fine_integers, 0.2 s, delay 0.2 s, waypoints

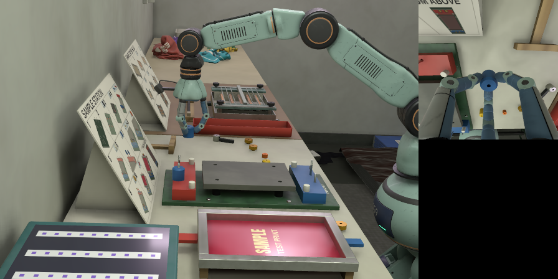R 607 -95 109, 0 0 -100, -52 -86 0, 25, tips 0 -20 146, 19 11 146, -17 10 146. Base. Camera 628 1444 561, -5 -95 -30, -100 4 5
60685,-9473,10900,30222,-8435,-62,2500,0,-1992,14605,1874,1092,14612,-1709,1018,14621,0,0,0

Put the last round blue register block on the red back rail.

61992,178,12282,30046,-9210,-120,1077,0,-51,13669,-458,-198,13276,601,-377,13197,-9,-31,0
